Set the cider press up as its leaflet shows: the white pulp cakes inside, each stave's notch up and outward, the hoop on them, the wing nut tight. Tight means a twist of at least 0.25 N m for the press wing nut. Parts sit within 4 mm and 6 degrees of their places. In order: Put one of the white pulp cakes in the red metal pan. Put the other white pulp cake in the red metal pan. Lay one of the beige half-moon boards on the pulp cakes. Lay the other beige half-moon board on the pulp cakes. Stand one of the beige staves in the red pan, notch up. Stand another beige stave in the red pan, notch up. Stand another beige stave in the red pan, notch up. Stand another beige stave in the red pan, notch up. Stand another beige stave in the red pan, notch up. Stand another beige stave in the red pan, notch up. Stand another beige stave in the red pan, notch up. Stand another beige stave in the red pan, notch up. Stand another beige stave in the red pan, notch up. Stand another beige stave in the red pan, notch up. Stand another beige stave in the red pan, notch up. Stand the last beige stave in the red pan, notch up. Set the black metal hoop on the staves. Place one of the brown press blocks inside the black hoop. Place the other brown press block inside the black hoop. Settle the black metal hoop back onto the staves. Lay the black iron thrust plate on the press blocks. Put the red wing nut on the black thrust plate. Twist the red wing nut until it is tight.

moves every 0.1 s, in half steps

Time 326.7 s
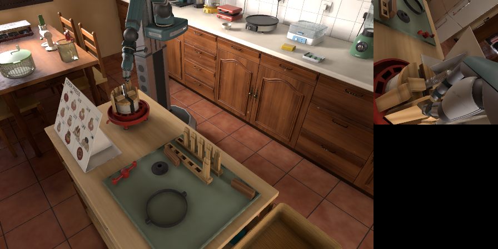C539 R419670559484599496490495401000t515538625i516558626m507545566e445561654

R500510498
R500510500
R500510500t500508498i501492498
R500510500
R500510500
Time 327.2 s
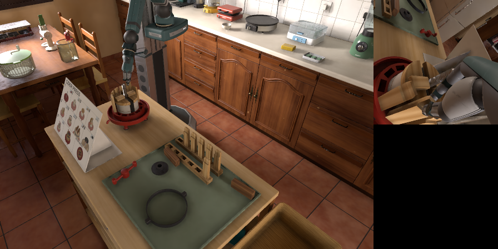C539 R419672558484599497491495401000t515538625i516558626m507544566e444563653

R500510502
R498512502
R498512500
R500512500
R500510500
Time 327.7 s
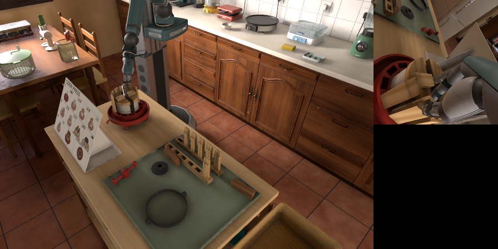C539 R419676559484599497491495401000t515538625i516558626m507544566e444564651

R500510500
R500510500
R500510500
R500508500
hold
hold
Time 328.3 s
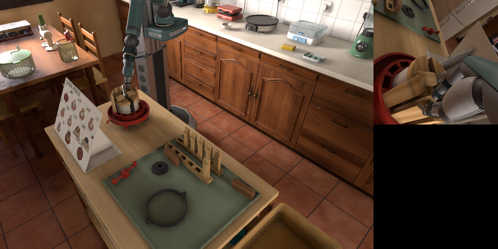C539 R419678558484599496491495401000t515538625i516558626m507544566e444566650

Rt501504499i501495499
Rt500501500i500499500
Rt500498500i500502500
Rt500496500i499504500
Rt500491499i499508499m500500502
Rt500493499i499506499
Rt500497499i500502499m500501503
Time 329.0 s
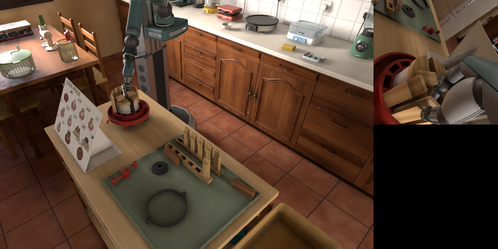C539 R419678558484599497491495401009t515531625i515564626m507544568e444566650

Ri500499500m500500502
R500492500i500498500m499500502
R500476500m499500502
R500464502m500500502
R502460502m500500502
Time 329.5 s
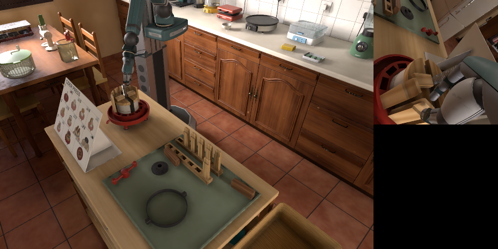C539 R419674559484599497491495401008t515531624i515563626m506545571e444563652

R500468500m500500502
R500484500
Rm500500502
Rm500499501
Rm500499501
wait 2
R498500500
hold
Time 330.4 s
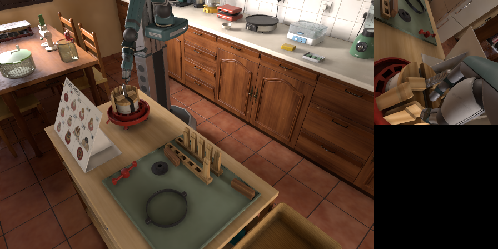C539 R419669559484599497491495401008t515531624i515563626m506544574e445561654

hold
hold
R493496518500502500500t501496500i500504500
R484494539500506500500
R472488566500510498500t500497500
R464484590500514498500
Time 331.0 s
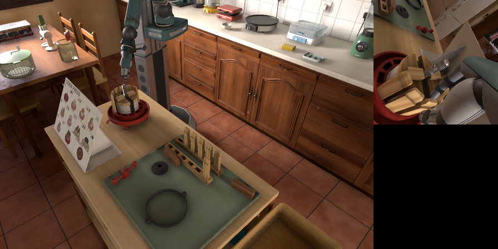C539 R415668567485599497486495401013t515527624i515566626m506544574e444557659

R459480608500518498500
R461480616500518498500
R467482612502518498500
R472484600502516498500
R479488577502512498500
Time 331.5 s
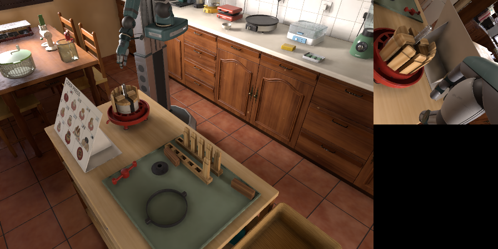C539 R407663596486599499471495405013t515527624i515567626m506544574e444545676

R487492551502508498500
R490496525
hold
R496500502500500500500
R498500500
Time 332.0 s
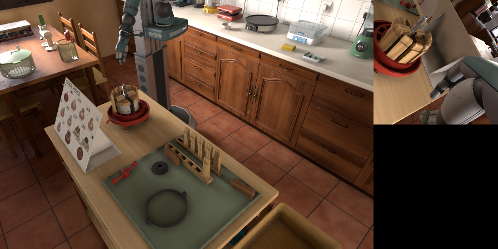C539 R405662603487599500467496406013t515527624i515567626m506544574e444543681

hold
R500500500 B500500499
B504500497
B513500492
B522500487
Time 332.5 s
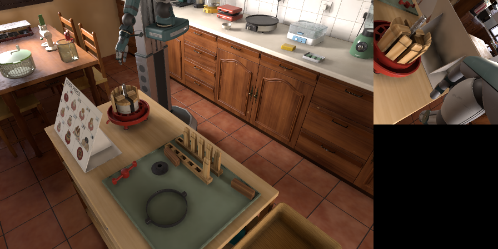C539 R405662601487599500466495406013t515527624i515567626m506544574e446543679

B531499481
B539499476
B547499473
B553499470
R500500500 B559498465
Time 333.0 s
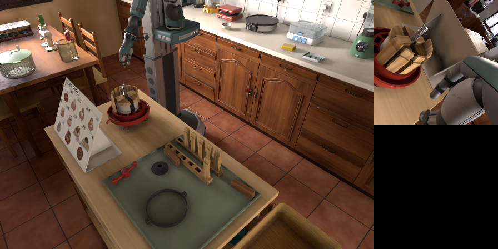C539 R413662591487599501456495410013t515527624i515567626m506544574e460543666

B563498462
B567498462
B568498461
B569497459
B568497459
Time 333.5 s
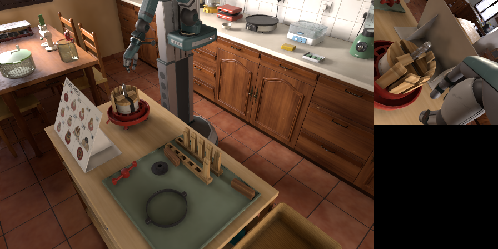C539 R422662575487599504443495418013t515527624i515567626m506544574e479543642

B566498463
B562498465
B558498466
B552498469
R498500501 B546499474
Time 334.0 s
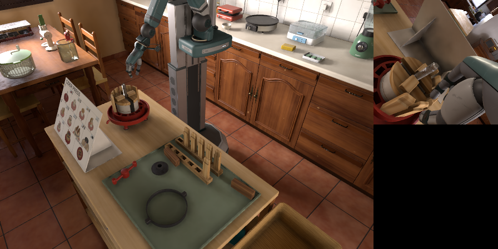C539 R428662560487599505433495426013t515527624i515567626m506544574e494543618

B539499479
B530499483
R500500500 B521499487
B512499494
B506500499
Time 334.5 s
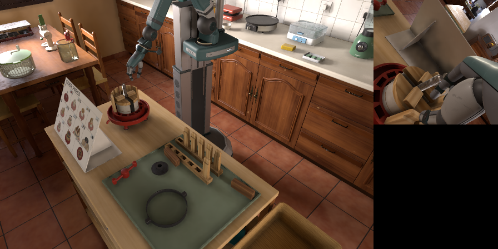C539 R430662553488599506429495429013t515527624i515567626m506544574e500543607

B506500502
B513500504
B522500507
R503500497 B530500510
B538500513
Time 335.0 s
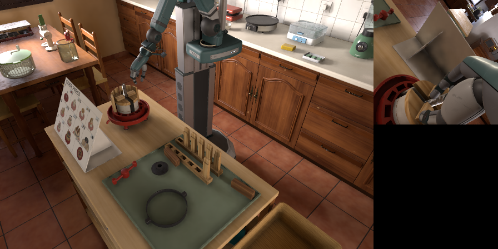C539 R438662542488599505431495428013t515527624i515567626m506544574e505543598

B544500515
B551501518
B556501520
B561501519
B565501520
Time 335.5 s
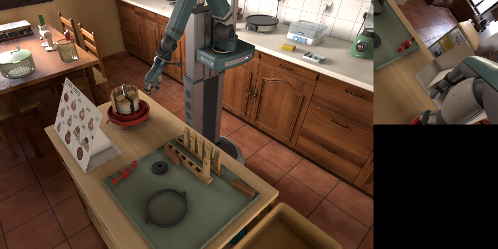C539 R460662511487599505436495423013t515527624i515567626m506544574e523543573

B567501521
B569501522
B570501523
B570501523
B569501522
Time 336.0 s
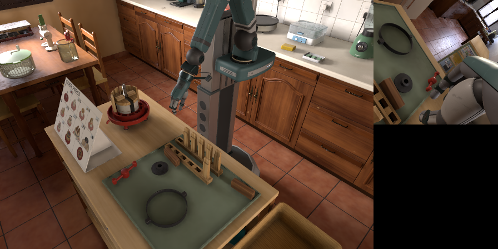C539 R492662473487599504443495418013t515527624i515567626m506544574e548543541

B567501522
B564501521
B560501520
B555501518
B549501516
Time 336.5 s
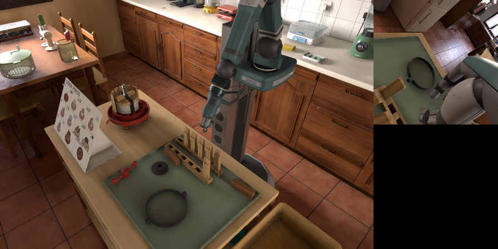C539 R521662443487599503449496414013t515527624i515567626m506544574e574543514

B543501514
B536501511
B529501508
B521501505
B512501503
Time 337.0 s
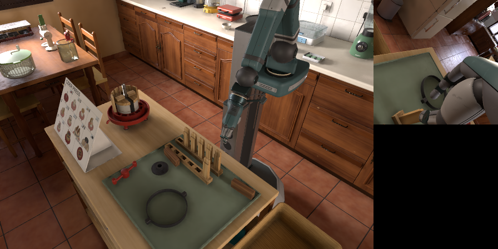C539 R537662429487599502452496412013t515527624i515567626m506544574e588543500

hold
hold
hold
hold
R500502500 B500500500
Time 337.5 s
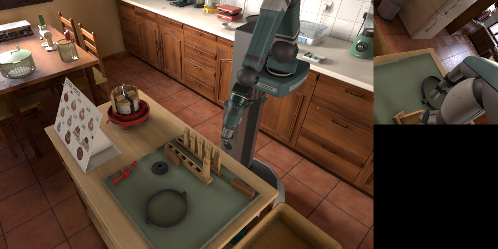C539 R537662429487599502452495412013t515527624i515567626m506544574e589543499

R491510509500504500500
R480520522500506500500
R466538538500512500500
R453552551500516500500
R448558558500518500500
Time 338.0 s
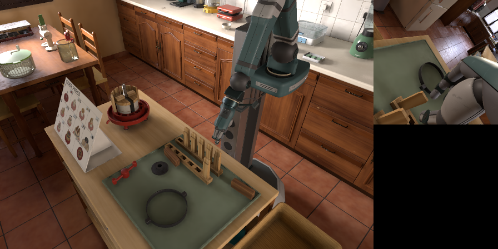C539 R529672438487599503443495418013t515527624i515567626m506544574e583546497

R450556559500518500500
R461544548500514500500
R475528533500510500500
R486514518
hold
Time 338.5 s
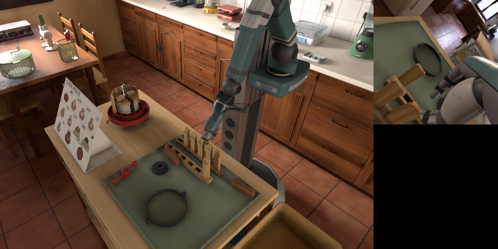C539 R522680447488599504436496424013t515527624i515567626m506544574e574551496

hold
hold
R502514502
R502530504
R502538502
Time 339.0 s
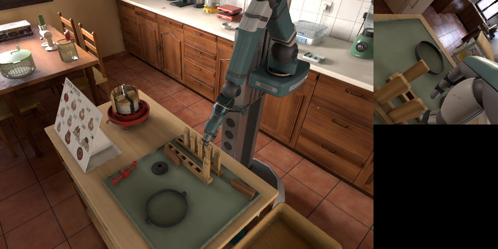C539 R522685447488599505436496424013t515527624i515567626m506544574e572552494

R500536500
R500522500
hold
hold
Rt500506500i500494500
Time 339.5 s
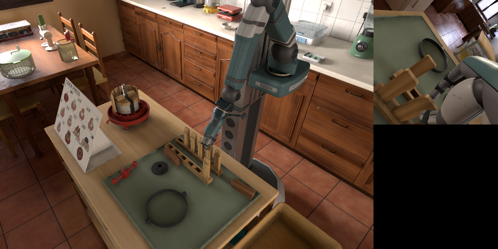C539 R522688447488599504436496424013t515527624i515566626m506544574e569556492

hold
Rt500506500i500494500
Rt500505500i501494500
Rt500504500i501494500
Rt500504500i501493500
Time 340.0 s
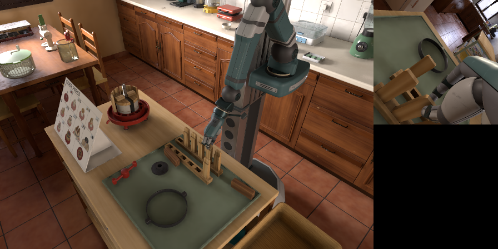C539 R522688447488599504436496424000t515535625i516557626m506544574e569556492

Rt500501500i500497500
Rt501504499i501495498m500500499
Rt501506498i501494497m500500497
Rt500508498i501493498
Rm500500497
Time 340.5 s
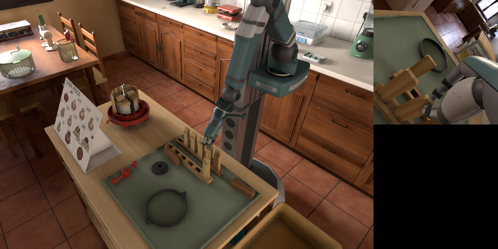C539 R522689447488599505436496424000t515536625i516556626m506544571e569556492

Rm500500497
Ri501492497m500500497
hold
Rt501507498m500500498
R502500500
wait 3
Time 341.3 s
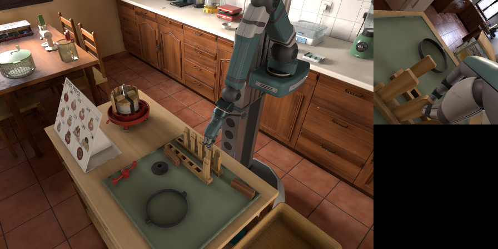C539 R522688447488599504436496424000t515536625i516556626m506544567e569556492

R500488500
R500474500
R502452498
R501428494500498500500
R501404486
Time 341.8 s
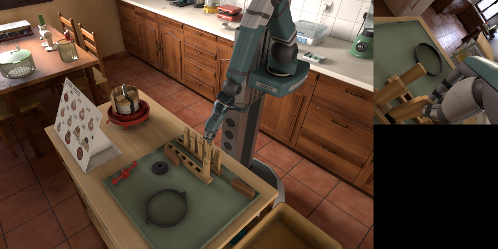C539 R522678446488599504436495423000t515536625i516556626m506544567e575549497

R502388480500496500500
R504376476500496500500
R503370474500496500500
R503370472500494500500
R504376465502494500500
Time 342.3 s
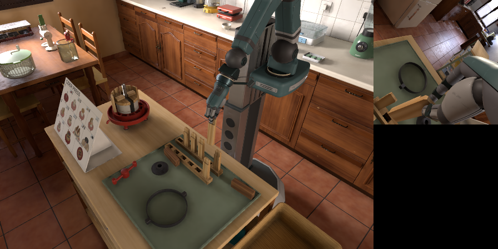C539 R523645440487599503439495421000t515536625i516556626m506544567e593538511

R511400449502490498500
R517428428500488498500
R524462403500484500500
R532486384500478500500
R543498375500478500500
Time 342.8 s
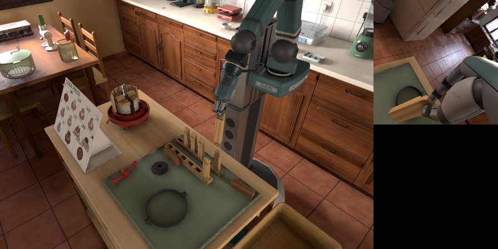C539 R528628419487599503451496413000t515536625i516556626m506544567e595539507

R553500374498478500500
R563500375498478500500
R572502376498478500500
R572502384498480500500
R566502401498482500500
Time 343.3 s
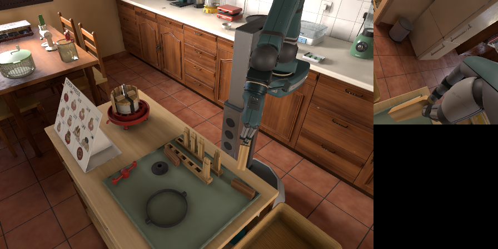C539 R544627386487599500470497405000t515536625i516556626m506544567e592547489

R551502432498488500500
R532502460498492500500
R516502482
hold
hold
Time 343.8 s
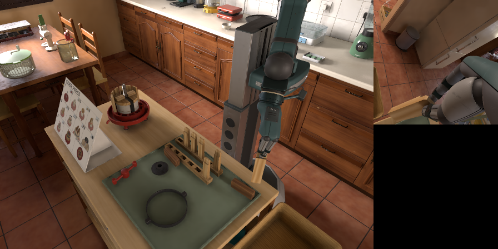C539 R551628376487599499476496403000t515536625i516556626m506544567e593550483

hold
hold
B494500497
B484500492
B473500487
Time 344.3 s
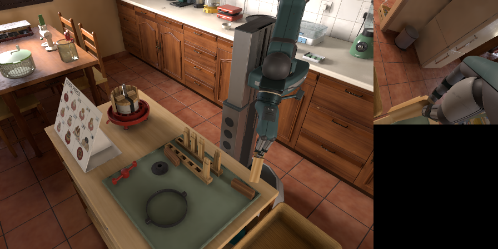C539 R548628378487599499475496403000t515536625i516556626m506544567e590550485

B463501483
Ri501494498m500500499 B454501478
R498498502 B447501475
B441501472
B437502469
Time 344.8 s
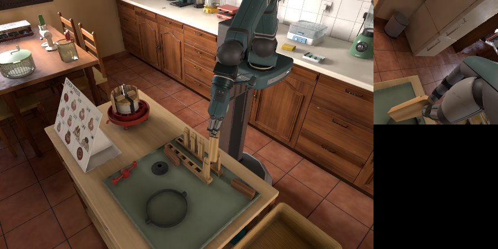C539 R515628402487599500467496406000t515536625i516556626m506544566e568550506

B434502468
R500500500 B434502469
B436502470
B440502471
B445501475
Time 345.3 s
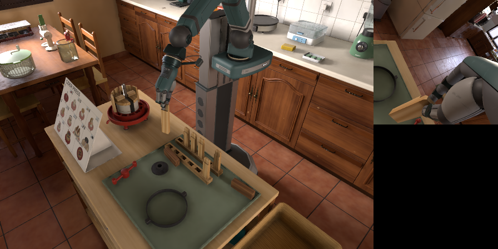C539 R476628440487599502456496410000t515536625i516556626m506544566e540550536

B452501478
B462501481
R503500497 B471501486
B482500493
B492500498
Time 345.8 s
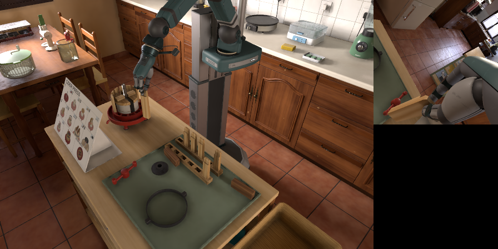C539 R457628462488599502450496413000t515536625i516556626m506544566e527550553

B496500500
B491500503
B483500506
B476500509
B470500512
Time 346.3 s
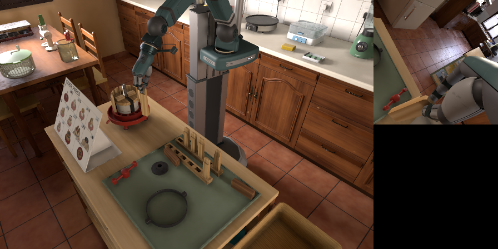C539 R455628467487599502452496413000t515536625i516556626m506544566e524550559

B463500515
B457499517
B452499520
B447499520
R502500499 B442499521
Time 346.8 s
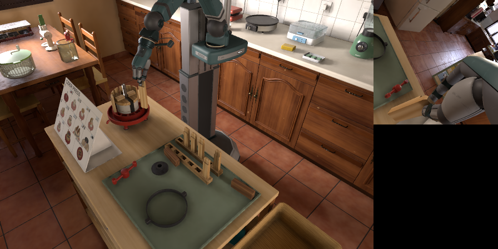C539 R452628481487599501458496410000t515536625i516556626m506544566e515550578

B438499523
B435499525
Rt502507498 B432498526
B430498527
B429498526
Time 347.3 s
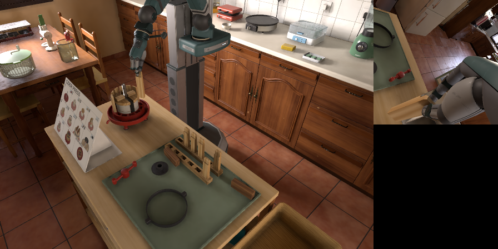C539 R446628503487599500467496406000t515536625i516556626m506544566e498550606

B428498526
B428498527
B429498526
B430498525
B433499524
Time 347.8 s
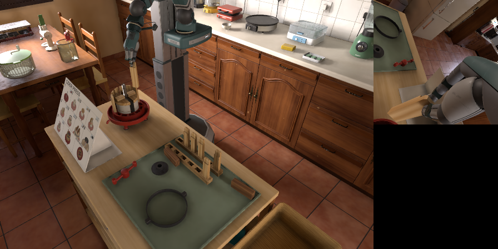C539 R436628526487599499476496403000t515536625i516556626m506544566e477550633

B436499524
B439499524
B443499522
B448499520
B454499518
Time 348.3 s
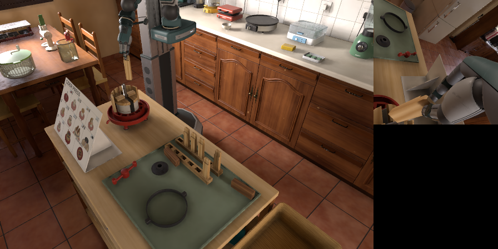C539 R425628544488599498485496401000t515536625i516556626m506544566e458550655

R500500498 B459499515
B465499512
B472499510
B479500507
B485500504
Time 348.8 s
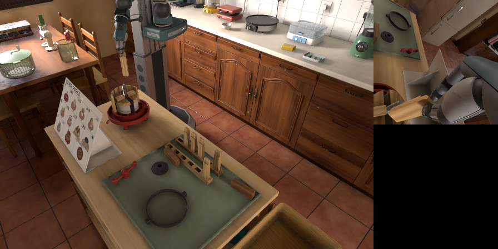C539 R419628553488599497489496401000t515536625i516556626m506544566e447550666

B492500503
hold
hold
hold
hold
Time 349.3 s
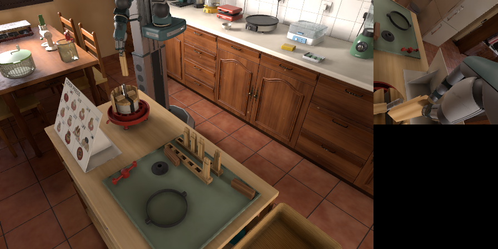C539 R419628554488599497490496401000t515536625i516556626m506544566e445550667

hold
hold
hold
R498500488t502511496i502491497
R495500470i502490497m500501498
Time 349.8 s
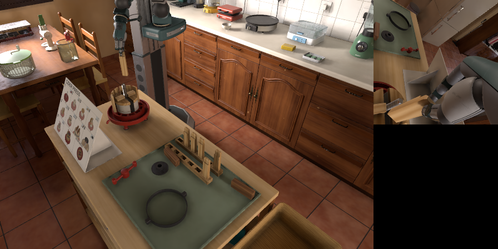C539 R418628553488599497490496401000t515537624i516556626m506544566e445551666

R492500434502498500500
R489502404502496500500i501489497m500501498
R488518394502496500500m500500498
R490538398502498500500i501489496
R493574424500498500500
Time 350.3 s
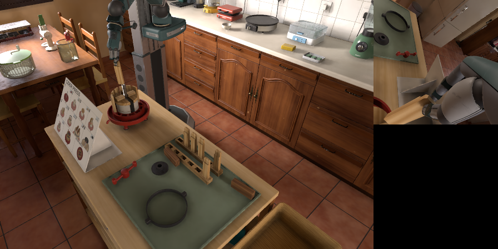C539 R415631530488599500492499400000t515537624i516556626m506545563e441573645

R496606450
R499614468
R501606480
R500578488
R500546496
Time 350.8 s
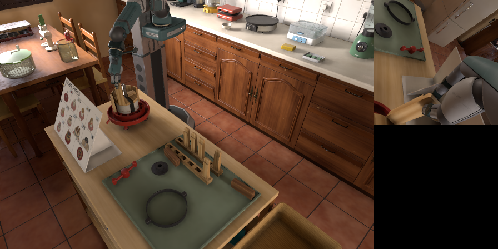C539 R415657521488599499493498400000t516537624i516556626m506545563e439592636

R500526498
hold
hold
hold
R500512502498500502500
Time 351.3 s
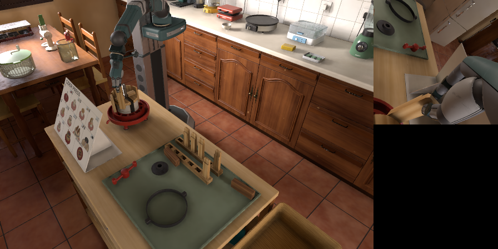C539 R415661521488599499493498400000t517537624i516556626m506545563e439593636

R500524506494500502500
R502534510492500502500
R502538510494500502500t500510497
R502534508
R500524506
